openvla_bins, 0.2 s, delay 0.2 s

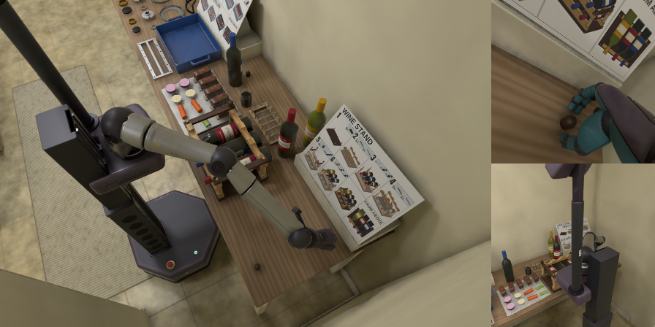R 287 301 1238, 2 48 87, 97 -22 10, 41, tips 15 19 124, 23 75 125, 7 75 125, -10 40 67, -21 39 60. Base. Camera 1255, -2 -49 -87

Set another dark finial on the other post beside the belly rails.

128 128 128 128 128 128 70 128 130 128 128 125 128 128 126 128 128 128 128 128 128 128 128 128 128
